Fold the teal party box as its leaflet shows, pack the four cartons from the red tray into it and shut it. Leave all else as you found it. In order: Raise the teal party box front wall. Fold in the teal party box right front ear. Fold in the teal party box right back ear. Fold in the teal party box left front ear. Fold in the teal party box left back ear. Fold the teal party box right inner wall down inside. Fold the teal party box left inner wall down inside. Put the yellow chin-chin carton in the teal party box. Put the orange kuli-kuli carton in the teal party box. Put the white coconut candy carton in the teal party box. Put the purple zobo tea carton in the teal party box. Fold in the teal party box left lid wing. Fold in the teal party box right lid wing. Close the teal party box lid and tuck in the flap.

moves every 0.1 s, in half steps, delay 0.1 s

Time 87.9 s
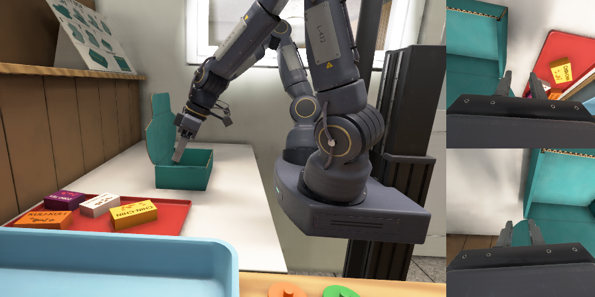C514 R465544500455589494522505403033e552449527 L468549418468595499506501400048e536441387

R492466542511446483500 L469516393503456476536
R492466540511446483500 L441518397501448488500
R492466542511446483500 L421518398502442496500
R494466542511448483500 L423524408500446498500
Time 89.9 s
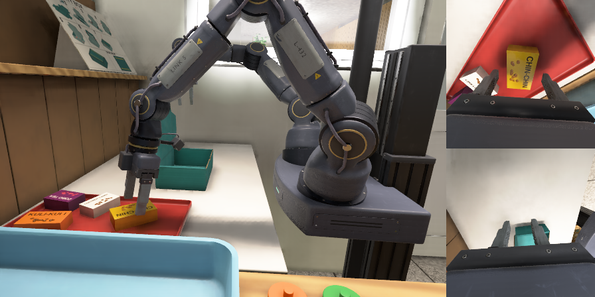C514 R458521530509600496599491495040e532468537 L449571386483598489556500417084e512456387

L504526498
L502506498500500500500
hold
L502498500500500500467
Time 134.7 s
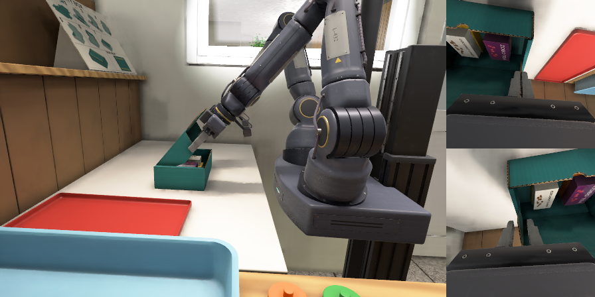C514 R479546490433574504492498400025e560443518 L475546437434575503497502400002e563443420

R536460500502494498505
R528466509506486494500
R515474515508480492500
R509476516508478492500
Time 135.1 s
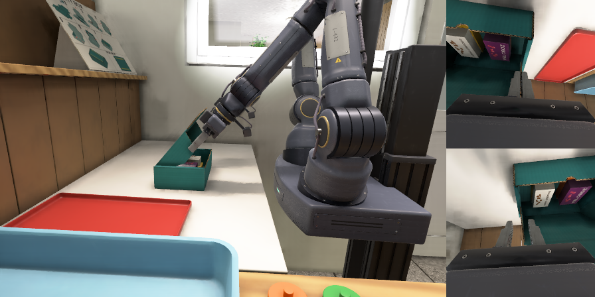C514 R484539491436576501500501400030e574441517 L475546437434575503497502400002e563443421

R511474517508478492500
R511476517510478492506
R509476518509476490500
R509476518509474490500
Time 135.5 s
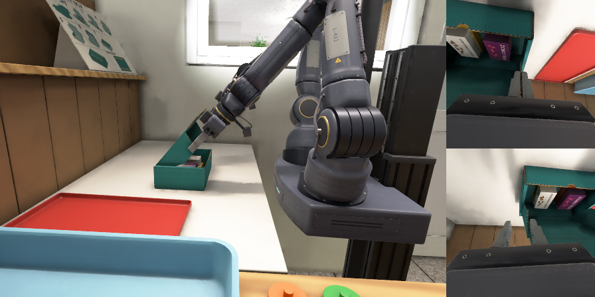C514 R486533496441581495517506402036e582441516 L475546437434575503497502400002e563443421

R511476517509474490500
R511476517509474490500
R507472520513466487506
R501464522519450481500
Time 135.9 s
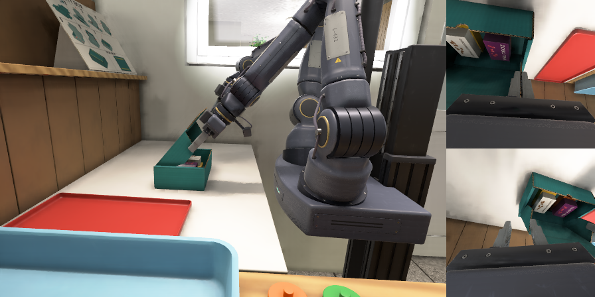C514 R488528500450586490538512408042e586441515 L475546437434575503497502400002e563443421

R489464517521440477509
R474468507523436475500
R464476498523438477509
R458478492523436477500
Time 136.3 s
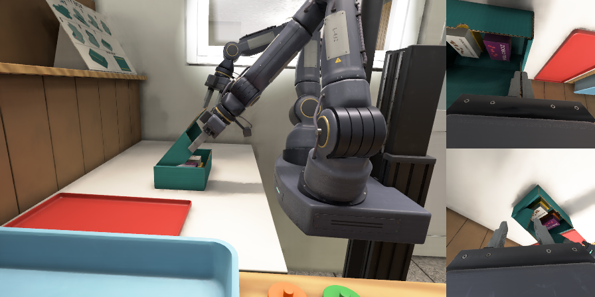C514 R483521502471595486576514436060e574441516 L475546437434575503498502400002e563443421

R455480490523436477509e399506491
R453482486523438477500 Le502502506
R459484478521446479506
R464488468519452481500
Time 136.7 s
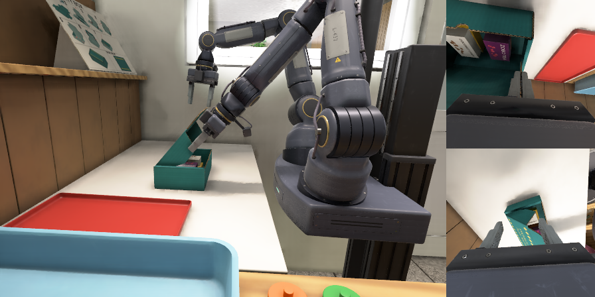C514 R473518500493600494597505478075e553443514 L475546437434575503497502400002e563442421

R475492449513466487500
R484500429508482494500
R492506412
R495508406502498500500
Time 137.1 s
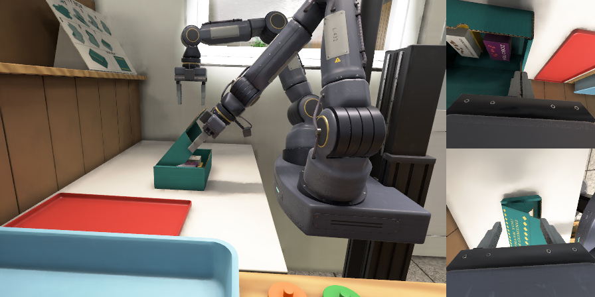C514 R469518486500600500600500495075e542445508 L475546437434575503497502400002e563442421

R499508408
R504508420
R509510443
R515514475
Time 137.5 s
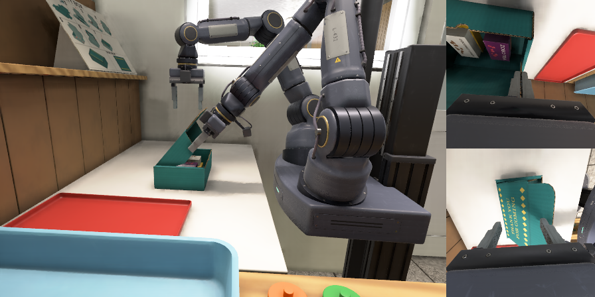C514 R469520469500600501600500495075e538446502 L475546437434575503497502400002e563443421

R516512493
R510504499
hold
hold
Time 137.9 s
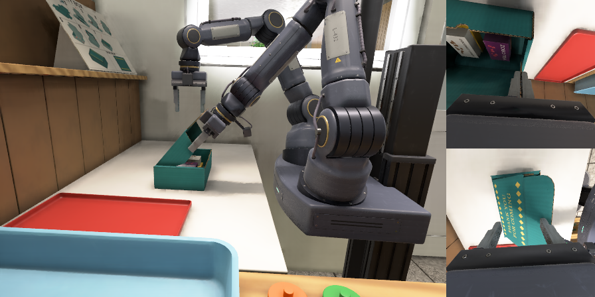C514 R471521468500600500600500495075e539446503 L475546437433575503497502400002e563443421

L500500498500500500523
hold
hold
L502498500
hold
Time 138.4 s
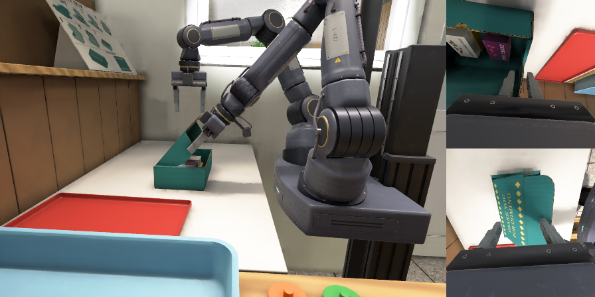C514 R471521468500600500600500495075e539446503 L475546437434575503497502400025e563443421

hold
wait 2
L506496500
L520480497
L535462488
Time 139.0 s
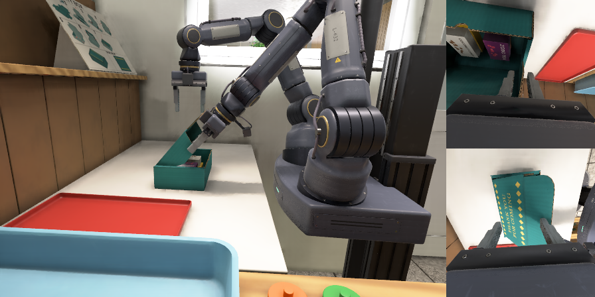C514 R471521468500600500600500495075e539446503 L476545437433575503497502400025e564441417

L528466455e514472411
L510480417e508480423
R502500498 L493492402502500498500e492486424
L485498411504502492516e474488413
